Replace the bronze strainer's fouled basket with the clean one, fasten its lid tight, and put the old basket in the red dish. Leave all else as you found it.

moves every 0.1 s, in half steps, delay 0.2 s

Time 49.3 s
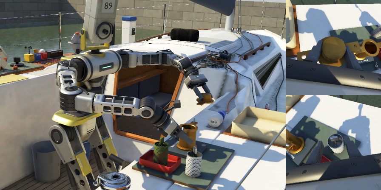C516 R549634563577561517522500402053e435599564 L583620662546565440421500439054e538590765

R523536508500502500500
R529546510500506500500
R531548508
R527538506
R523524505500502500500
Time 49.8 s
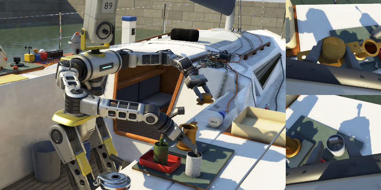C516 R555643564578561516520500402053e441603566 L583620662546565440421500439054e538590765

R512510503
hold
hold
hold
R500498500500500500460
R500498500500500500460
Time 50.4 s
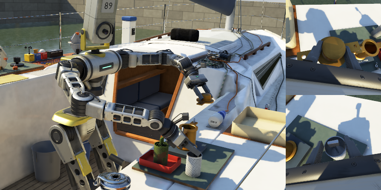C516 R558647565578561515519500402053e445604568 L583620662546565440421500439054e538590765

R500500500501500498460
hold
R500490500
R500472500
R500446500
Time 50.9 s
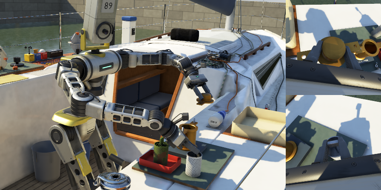C516 R558646565578561515519501402025e445604568 L583621662546565440421500439054e538590765

R498420499
R498406499
R500398500
R500398507
R500400519
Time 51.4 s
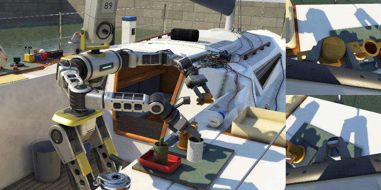C516 R558625565578561515519500402025e444595566 L583621662546565440421500439054e538590765

R499420542
R501452572e497464501
R501480594
R501494601
R500498603500498500500
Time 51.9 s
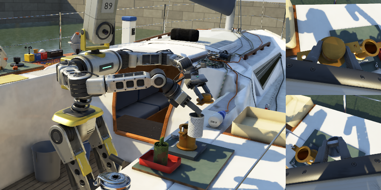C516 R559608580578561515518500402025e444585566 L583621662546565440421500439054e538590765

R500498603
R500498603
R500500603
R500504595
R500512584
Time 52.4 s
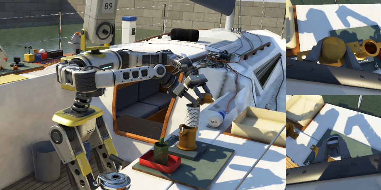C516 R559608608578561515519500402025e450581570 L583620662546565440421500439054e538590765

R499524559
R499538528
R498534506
R500516500
hold
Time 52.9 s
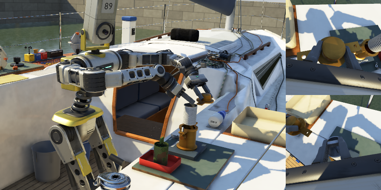C516 R559615621578561515519500402025e456583573 L583621662546565440421500439054e538590765

hold
hold
R497508501498500499500
R497516501497500501500
R498520499e500500500
R498520499
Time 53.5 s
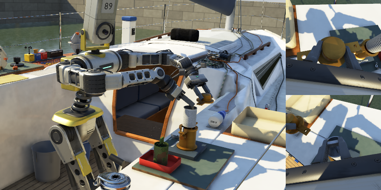C516 R559617621578561515519499402025e456584572 L583621662546565440421500439054e538590765

R497526501
R497538501
R500556500
R500568500
R498562499
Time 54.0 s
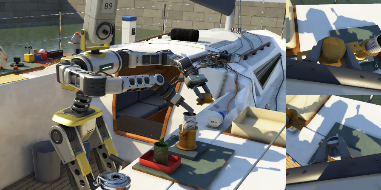C516 R559627621578561515519499402025e456589572 L583620662546565440421500439054e538590765

R498548499
R500534500e501518503
R500524500e502510504
R497512501e502502501
hold
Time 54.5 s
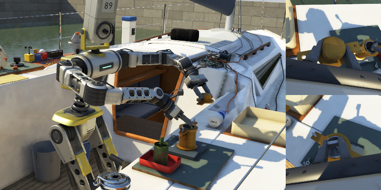C516 R559640621578561515519499402025e457596573 L583620662546565440421500439054e538589765

hold
hold
R499504502500500500522
hold
R500500500
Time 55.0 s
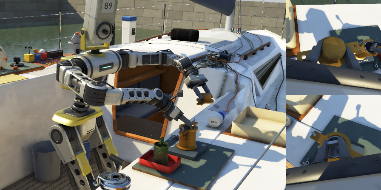C516 R559640621578561515519499402040e457596573 L583620662546565440421500439054e538590765

hold
R498494499 L497496498
R489478498 L485498476
R480458494 L471500450
R470440480499504502500 L457500424
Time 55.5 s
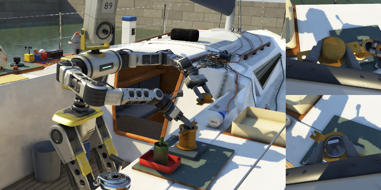C516 R558638621578561515519499402047e456595572 L582621661546565440421500439054e539590763

R461432465499508502497 L450500412e527500422
R458446439501514503500 L446500407e525494411
R458466418501520503496 L444500406e519498405
R460476407501524503500e442482476 L445502405e516502403
R461476406501526506500e443482482 L447504408e503502407
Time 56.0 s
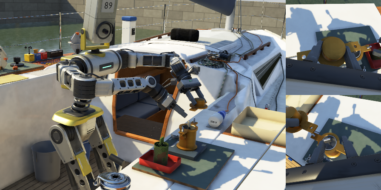C516 R548624608578562506509499400042e444587566 L569622637547565440421500439054e546590742

R460478407501524506500e448486485 L455516426
R460480407499524504496e447492487 L467530445
R460478407501524503500e449490491 L483540472
R461480410501524506500e452490493 L494544494
R466480423499520504500 L501526503
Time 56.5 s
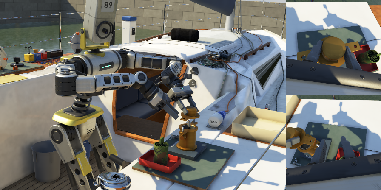C516 R537618582575565489486500401038e428584562 L559629619547565440421500439054e546593723

R473486442501516503500
R486492467
hold
R500498500
hold
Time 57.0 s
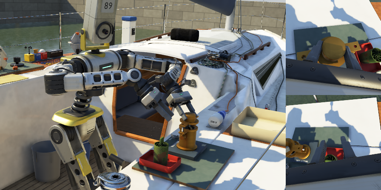C516 R531615569572567481474500403038e422583561 L559633619546565440421500439054e546595723

hold
hold
hold
R501502503
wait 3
L497506501
L497514501
L497518501
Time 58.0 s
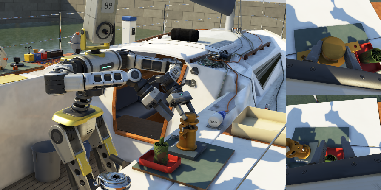C516 R531615569572567481474500403038e422583561 L559632619547565440421500439054e546596723

L498518499
L497520501
L499518502
L499510502
hold
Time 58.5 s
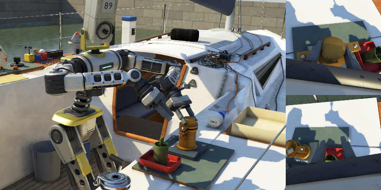C516 R532615569572567481474500403038e422583561 L558638619546565440421500439054e545599723

hold
L500500500
R498500503501502503500 L500502500500500500520
R495510526503506514500
R492520552507510526500
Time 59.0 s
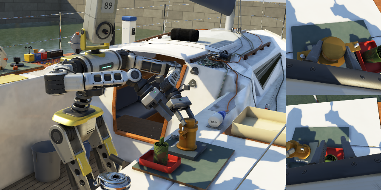C516 R531615569571568481474500404038e423583561 L558639619547565440421500439069e545599723

R487532578513514539500
R482538593518516550500 L499498502
R480538599521518552500e597472535 L495480508
R481538602521520552500 L488460518502498501500
R479544601524520554500 L480448535506496506497
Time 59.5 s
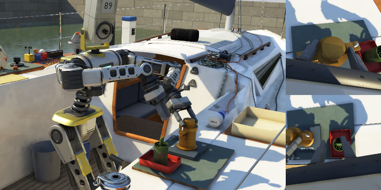C516 R528624591539591484461501408038e442577566 L558638620547565440421500439074e545599724

R481554595527518551500 L479448551512492510500
R485570574520514535500 L480472563529482526489
R491588551511508519500 L481498573543470540478
R496598524 L479512580547466549500
R500600507 L478518581544466553488
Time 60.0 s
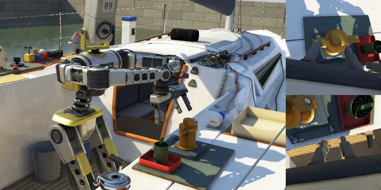C516 R523641613500600499448500415038e461583576 L553629634540583461430500428049e546589726

R501586503e501528498 L477524576542466556500e499492490
R500564500e503526502 L477534564538466556500
R501532498 L483554548524478537500e501522506
R500510500 L491576535511490517500e501534517
L496590521e499540516
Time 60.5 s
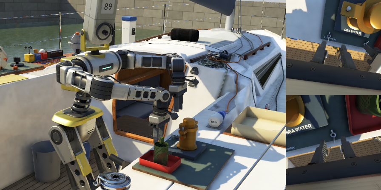C516 R523661614500600500448500415038e463592577 L547638652502600499453500412037e546590725

Re500506500 L497598508
L500582500
L500560500
L500530500
hold
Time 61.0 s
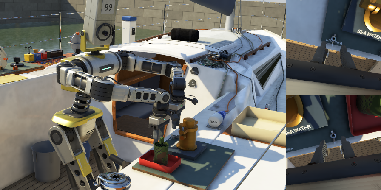C516 R523661614500600500448500415038e463592577 L546659655500600500455500411037e545601727

hold
hold
R500516500 L501514498
R500532500 L501530498499500502500
R500542500 L500542500
R500542500 L500542500
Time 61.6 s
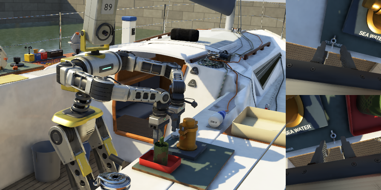C516 R523663614500600500448500415038e463594577 L547663655500600500455500411037e545603727

R501534498 L498534499
R500524500 L500524500
R500512500 L500512500
R500504500
hold
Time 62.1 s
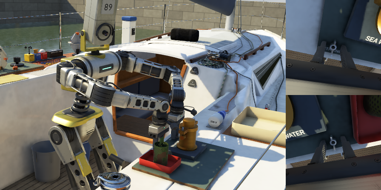C516 R523672614500600500448500415038e464598578 L547672655500600500455500411037e544607727

hold
R500500500500500500462 L500500500500500500463
hold
hold
hold
R500490500 L500492500
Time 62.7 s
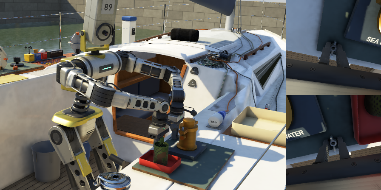C516 R523672614500600500448500415016e464598578 L546672655500600500455500411016e544607727

R500472500 L500476500
R500446500 L500454500
R500420500 L500434500
R500402500 L502418501
R499396502 L503410502
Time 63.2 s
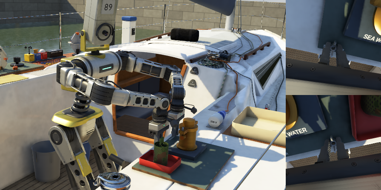C516 R523664614500600500448500415016e463593577 L546665655500600500455500411016e545603727

R508396498 L513410509
R524400492502496501500 L527416520
R549420484502482501500 L545432534500502500500
R576452475499464502500 L560452544500504500500
R592478469498454499500 L572470551
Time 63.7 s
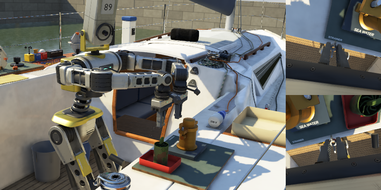C516 R527636613500600500450501413016e464581579 L551641658500600500455500411016e546593731

R595494469498456499500 L575480554500504500500
R573512476498468499500 L566486548
R539532487498484499500 L553490539501502498500
R513532494499494497500 L534494525
R502516497 L515496510
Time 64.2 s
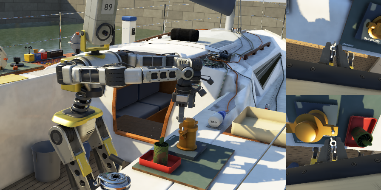C516 R548633606499600500483500402016e478583594 L569635672499600500452499412016e546590740

hold
hold
hold
R500508500
R500516500
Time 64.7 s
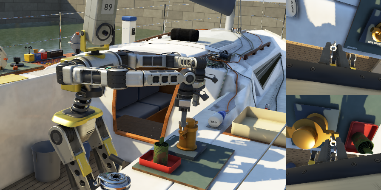C516 R549637605500600500484500401016e477584593 L572634674500600500451500413016e546590740

R500520500
R501520498
R500512500
hold
L500502500
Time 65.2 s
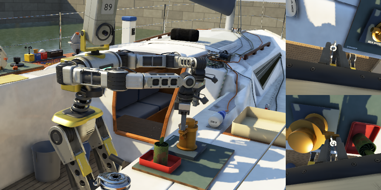C516 R549640605500600500484500401016e477586593 L572634674500600500451500413016e546590740

hold
R501506498500508500500
R501506498500546500500
R501506498500586500500
R501506498500604500500
R501506498500608500500
R501506498500610500500
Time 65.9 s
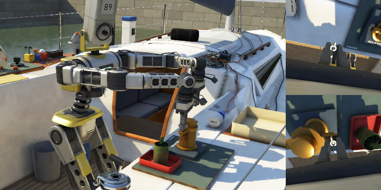C516 R549640605500600500444500417016e477585593 L572634674500600500451500413016e546590740

R501506498500602500500
R501506498500564500500
R501506498500524500530
hold
hold
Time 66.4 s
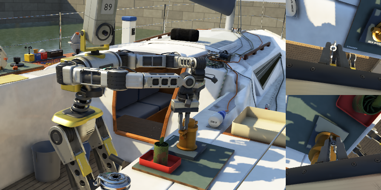C516 R549640605500600500402500481016e477585593 L572634674500600500452500413016e546590740

hold
R498496496500498500500
R489488476500490500500
R480480458500482500500
R470484461500478500500e472484465
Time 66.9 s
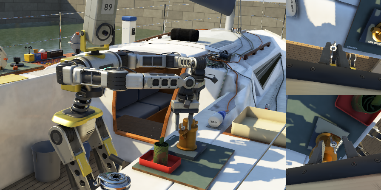C516 R548641604500600500402500480046e476585592 L572634674500600500452500413016e546590740

R466494478500478500500
R465500499500478500500
R466500516500478500500
R474500533500478500500
R489502543501478503500
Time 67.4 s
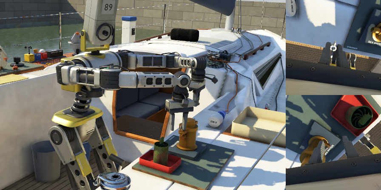C516 R540638598501600500408500461046e469582583 L572634674500600500451500413016e546590740

R508502539501478503500
R526502526500478500500
R538500508501478498500
R546500492503476499500
R544500469500478500500
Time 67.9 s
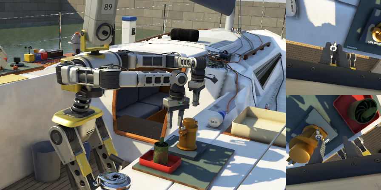C516 R541638606500600499418500443045e473583587 L572634674500600500451500413016e546590740

R531500456498478499500
R512502453498478499500
R493502460500478500500
R475500472500480500500
R464500486498480499500
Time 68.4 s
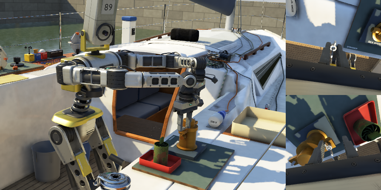C516 R548638598500600500433500426046e476584591 L572634674500600500451500413016e546590740

R460500507500478500500
R465500525500478500500
R481500536499478502500
R501500539499478502500
R523500531502476501500
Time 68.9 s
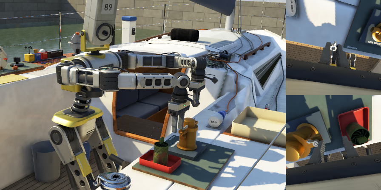C516 R540639598501600500449500414046e469583584 L572634674500600500451500413016e546590740

R539500521502476501500
R550500504500478500500
R553502484501478498500
R541502470501478498500
R522500462501480498500
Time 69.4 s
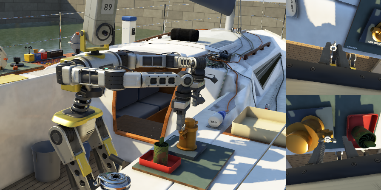C516 R548639603499600500469499405046e478585595 L572634674500600500451500413016e546590740

R501500462498480499500
R481500466498478499500
R466500478498478499500
R457500496500478500500
R460500514499478502500
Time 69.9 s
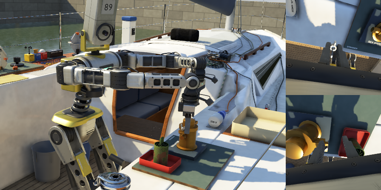C516 R550639594500600500489500401046e477585592 L572634674500600500451500413016e546590740

R471500529500478500500
R496500536500478500500
R516500537501478503500
R536500533501478503500
R553500521501478498500
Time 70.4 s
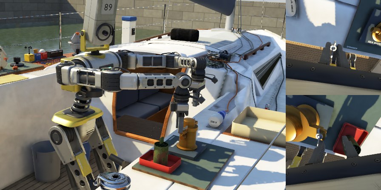C516 R545639599500600499509499400045e474585589 L572634674500600500451500413016e546590740

R554500504501478498500
R545502486500478500500
R525502473500478500500
R505500463499478497500
R486500460498478499500
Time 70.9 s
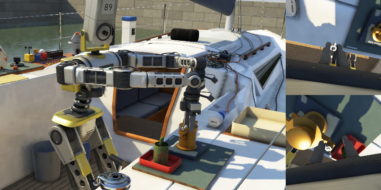C516 R556639601499600500530500405046e485586606 L572634674500600500452500413016e546590740

R470500469500478500500
R461500487500478500500
R458500502500478500500
R471500522500478500500
R489500536500478500500
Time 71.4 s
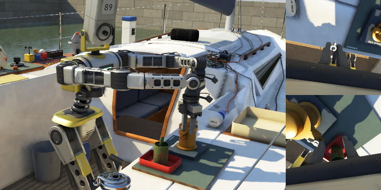C516 R550639595500600500550500413046e477586592 L572634674500600500451500413016e546590740

R508500546499478502500
R527500546502478501500
R541500532502478501500
R541502517500480500500
R505504508500488500500
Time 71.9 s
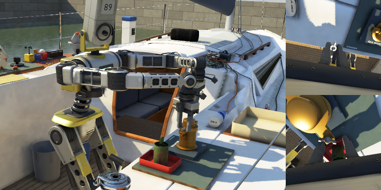C516 R551639604500600500567500425046e481586599 L572634674500600500451500413016e546590740

R464506500
R459506497
R481508500
R496510502500500500500
hold
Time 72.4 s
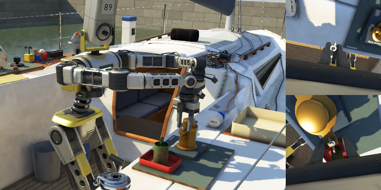C516 R549640605500600500572500431046e478586593 L572634674500600500451500413016e546590740

hold
R500498500500500500460
R500500500500500500460
R500500500500500500460
R500500500500500500484
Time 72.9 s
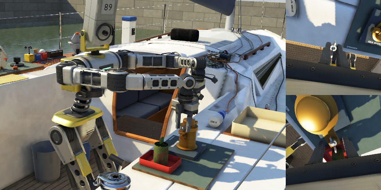C516 R549641605500600500572500431028e477586593 L572634674500600500451500413016e546590740

hold
hold
R500500500500544500500
R500500500500590500500
R500500500500608500500
R500500500500608500500
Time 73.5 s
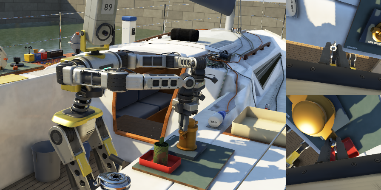C516 R549641605500600500546500411016e478586593 L572634674500600500451500413016e546590740

R500500500500608500500
R500500500500606500500
R500500500500588500500
R500500500500568500500
R500500500500560500500
